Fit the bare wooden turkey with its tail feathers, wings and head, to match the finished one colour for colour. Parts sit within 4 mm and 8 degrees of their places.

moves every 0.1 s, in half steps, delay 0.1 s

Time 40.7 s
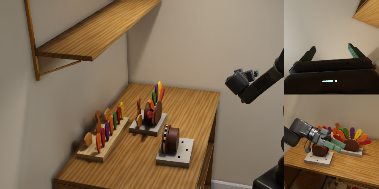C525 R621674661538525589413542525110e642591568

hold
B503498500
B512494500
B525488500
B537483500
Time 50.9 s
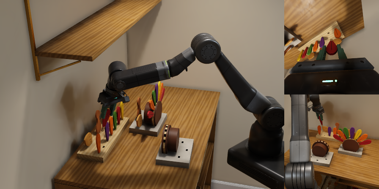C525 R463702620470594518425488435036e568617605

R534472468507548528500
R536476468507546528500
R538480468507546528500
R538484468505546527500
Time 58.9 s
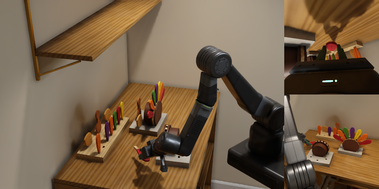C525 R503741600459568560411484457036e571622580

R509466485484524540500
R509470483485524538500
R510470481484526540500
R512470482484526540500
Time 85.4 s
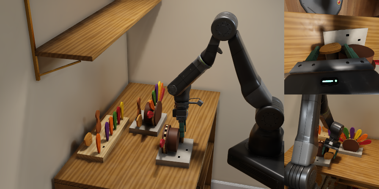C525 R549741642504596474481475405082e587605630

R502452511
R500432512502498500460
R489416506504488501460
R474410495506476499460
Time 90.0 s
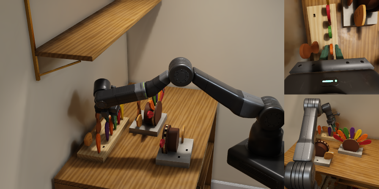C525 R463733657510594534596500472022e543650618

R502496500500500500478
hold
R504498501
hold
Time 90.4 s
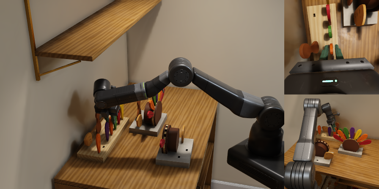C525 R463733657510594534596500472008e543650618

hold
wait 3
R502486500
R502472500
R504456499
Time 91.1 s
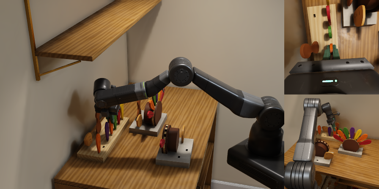C525 R463730657510594534596500472007e543649618

R507446497500498500500
R515434486499486496500
R523430476498472489500
R530440469497460485500
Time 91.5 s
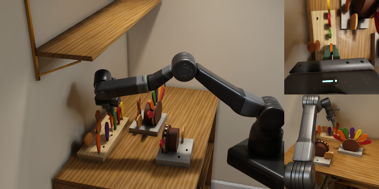C525 R465717654510593534598496482007e548641617

R533454467495450483500
R533464465493446480500
R532468461494444479500
R532472461494444479500
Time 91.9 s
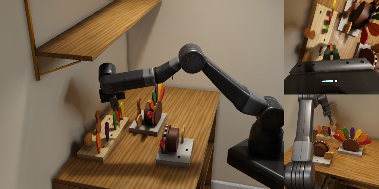C525 R471709647510593534596482521007e554632613

R532472461493444480500
R532474459493446480500
R534478460493446480500
R534480458493444480500
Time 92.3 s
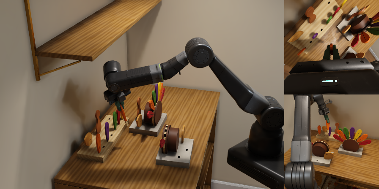C525 R479704637509594534572470563007e561624609

R534480458495444481500
R534482458495446481500
R534484458495446481500
R534486460493444480500
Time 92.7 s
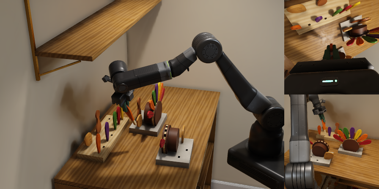C525 R486700628508594534536465587007e568618605

R536488458494444479500
R536488458496444479500
R536488458495444481500
R538490460495446481500
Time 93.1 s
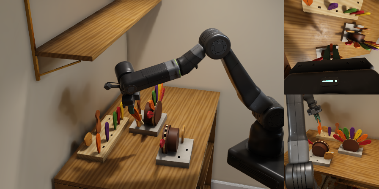C525 R493698619508594534492466594007e574613601

R540492461495446481500
R540494461496444479500
R540494461494444479500
R540498461494446479500
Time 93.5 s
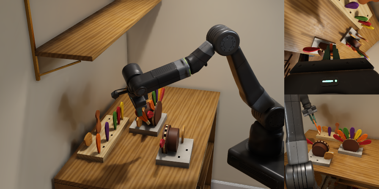C525 R501697610508594534450474583007e581609598

R541498463495446481500
R543500463495444481500
R543500465495444481500
R543504467496446479500
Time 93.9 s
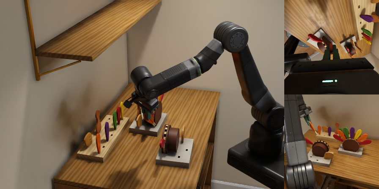C525 R510697602507593535418486555007e588605596

R545508468495448481500
R547512468495454483500
R548516472497462485500
R540524483498474489500
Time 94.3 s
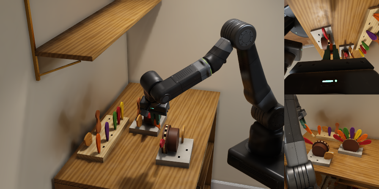C525 R518700596508593535404497529007e593602594

R530530493499484494500
R517530507
R509526516
R505514515
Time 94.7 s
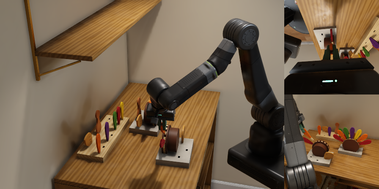C525 R523706597508593535402500522007e594602593

R503506507
R502500502
R502500502
hold
hold
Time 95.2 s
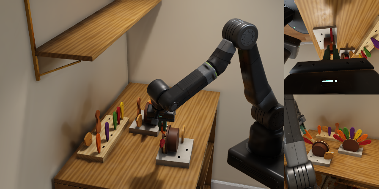C525 R523707598508593535402500522007e593602594

hold
hold
hold
R500500502
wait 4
R501502504
R501506506
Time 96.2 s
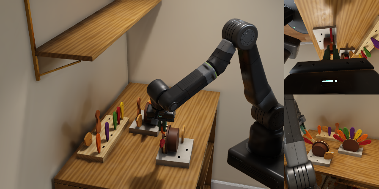C525 R522708598508593535402500522007e593603594

R501508508
R502508509
R504508509
R504508509
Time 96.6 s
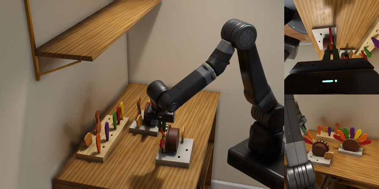C525 R523710600508593535402500522007e592603594

R502506509
R502506509
R504508509
R504508509
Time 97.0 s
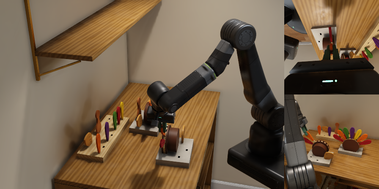C525 R523712601508593535402500522007e592603594

R502508509
R502508509
R504508509
R505506507
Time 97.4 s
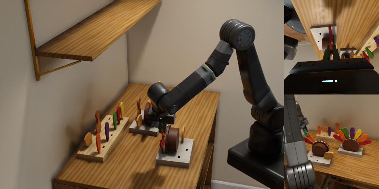C525 R523713603508593535402500522007e591603595

hold
hold
R502500502500500500515
hold
hold
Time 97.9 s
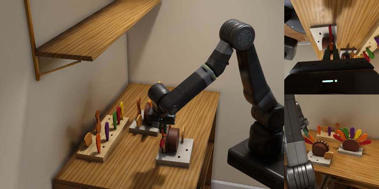C525 R524714603508593535402500522020e591603595

hold
hold
hold
R499488494
R498476487
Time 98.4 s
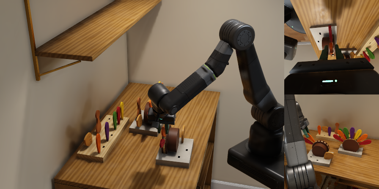C525 R523712602508593535402500522022e591603595

R496466479
R494460479
R486460489
R475466505498500502500
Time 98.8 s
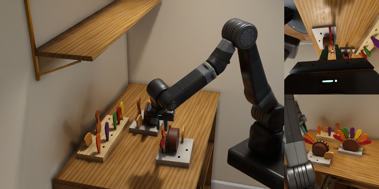C525 R521705599508593535402500522022e593602594

R460474531493500503500
R447482553489500502500
R438490570485502503500
R435498577481502505500
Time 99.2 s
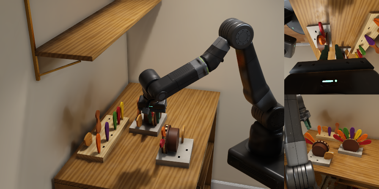C525 R509701611506596526403500523022e589604599

R434502583479502506500
R435506586480502507500
R437510586480502507500
R438512584480504507500
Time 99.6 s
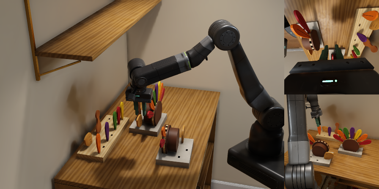C525 R494703629503599511403500524022e579609609

R440514584480504507500
R440516584480502507500
R440518584480502507500
R442520585480502507500
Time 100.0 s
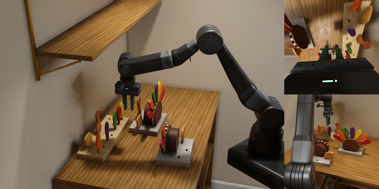C525 R482707645499600498404500526022e567618621

R444522583480502507500
R447522578480502507500
R453524568485502505500
R463524558491502502500
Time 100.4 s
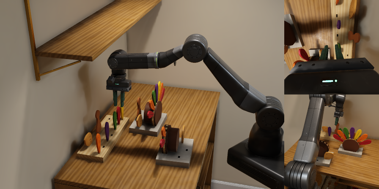C525 R470712662496599484404500528022e556633634

R474524540496502501500
R485524526
R494524511500500502500
R499522504
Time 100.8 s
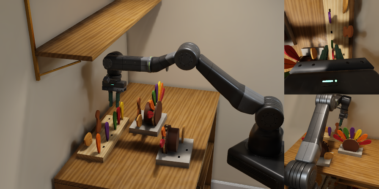C525 R466718668495598482404500528022e551641639

R504514501
hold
hold
hold
hold
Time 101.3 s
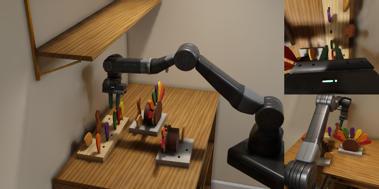C525 R466720668495598482404500528022e551641639

R502498498
hold
R503498496
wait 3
R504512501
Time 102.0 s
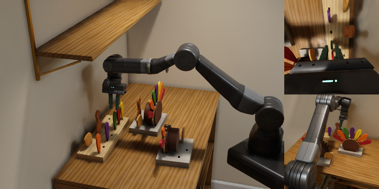C525 R466720668495598482404500528022e551641639

R504528501
R502544500
R502548498
R502542498
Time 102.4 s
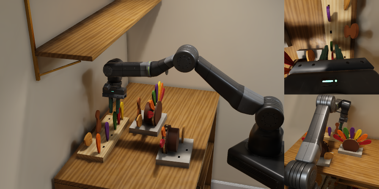C525 R466729668495598482404500528022e549644639

R502530500
R504516501
hold
hold
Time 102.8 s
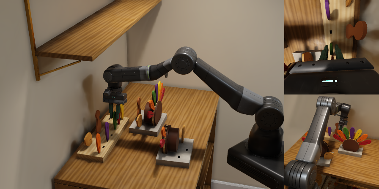C525 R466733668495598482404500528022e549645640

R502496498500500500478
R502498498
hold
hold
hold
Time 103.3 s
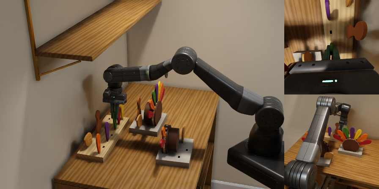C525 R466733668495598482404500528007e548646640

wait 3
R502486500
R502472500
R504456501
R507446497500504500500
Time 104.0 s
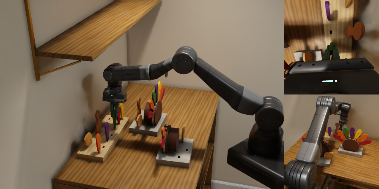C525 R466728668495598482404500528007e549644639

R514434490500516498500
R524432482499530496500
R530442479499544494500
R533456478498554491500
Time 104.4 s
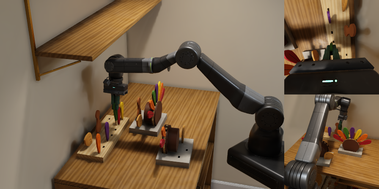C525 R469716666494598483410502543007e555634637

R537468476498558491500
R539472477498558491500
R541474477496558491500
R541476477496558491500
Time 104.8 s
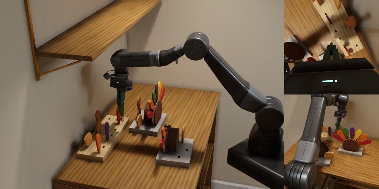C525 R476710661493598484437508577007e563624633

R542478479496558491500
R542478479498558491500
R542478479496556491500
R545480478496556491500
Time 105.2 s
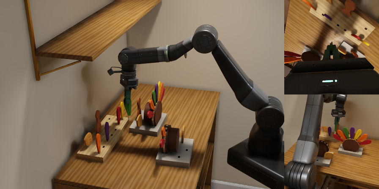C525 R485705656492598484475513596007e571616630

R544480480496558491500
R544478482496558491500
R544476484496558491500
R545476486496558489500
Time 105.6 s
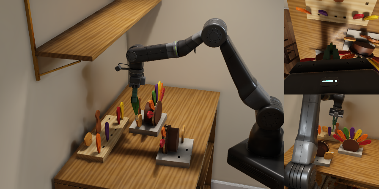C525 R494701652492598484519517597007e580609627

R545476488496558489500
R545476488494556489500
R547476490494556489500
R546476492496558489500
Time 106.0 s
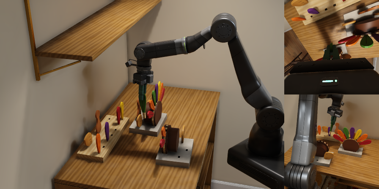C525 R503696649493598484558517579007e588604625

R546476492496558489500
R548476493496558489500
R548478495496558489500
R550482495496556489500
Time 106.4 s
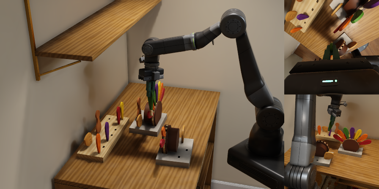C525 R514691648494599484590512542007e597599623

R550486495496556489500
R552492495496556489500
R552500493496554489500
R552510491496552489500
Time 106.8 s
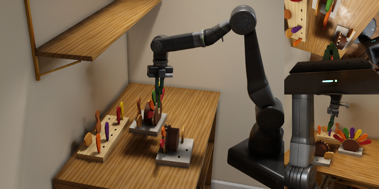C525 R523690647495598483600506506007e606596622

R547524486498540491500
R540534483497528493500
R524536482499516496500
R509532485
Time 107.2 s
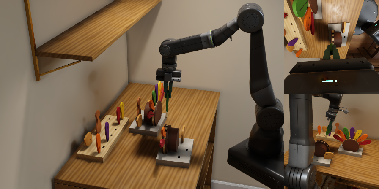C525 R532695644496598482598500479007e609595621

R501520492
R500508498
hold
R502500498
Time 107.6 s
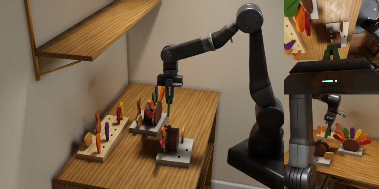C525 R532699642496598483598500478007e608595621

hold
hold
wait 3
R502498502
hold
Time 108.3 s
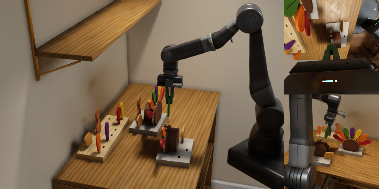C525 R532699642496598483598500478007e608595621

hold
hold
R502502500
R502506498500500502500
R501508496
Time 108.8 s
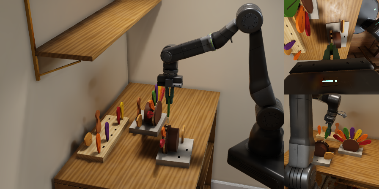C525 R532700642496598483598500478007e608595621

R501508496
R501510496
R501510496
R501510496
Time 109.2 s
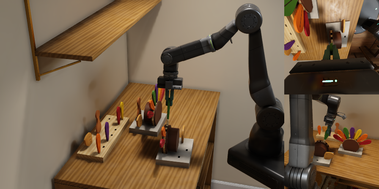C525 R532702641496598482598500478007e607595621

R501510496
R501510496
R501510496
R503510496
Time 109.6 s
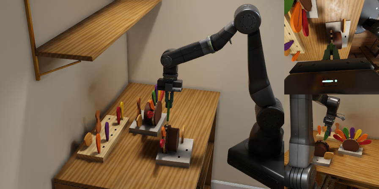C525 R532705640496598482598500478007e606596621

R503510496
R501510496
R500508498
R502506498
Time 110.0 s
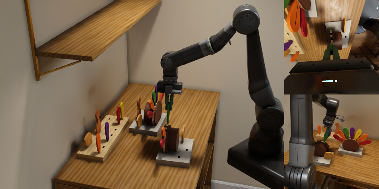C525 R532707639496598483598500478007e605596620

hold
R502500500
hold
R502500500500500500515
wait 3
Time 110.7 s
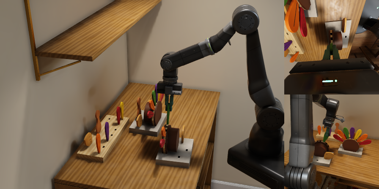C525 R532707639496598482598500478007e604596621

hold
R502498500
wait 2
R503486505
R502472509
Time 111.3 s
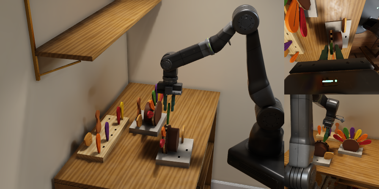C525 R532707640496598482598500478022e605596621

R504458513
R501452518
R489458528
R470472539502500502500
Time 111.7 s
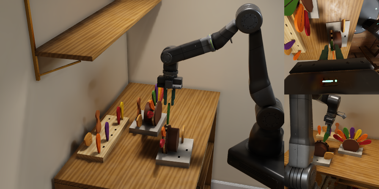C525 R531698643495598482598501478022e608595621

R447492553507502503500
R427508564512502502500
R416516570516504503500
R413518571520504504500
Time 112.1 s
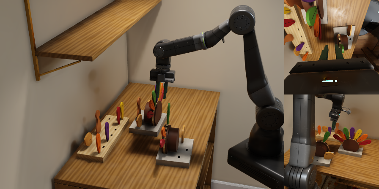C525 R519697655494599488597503477022e595600626

R415516574520504502500
R415516576518504499500
R418516580517504497500
R422518581517504495500
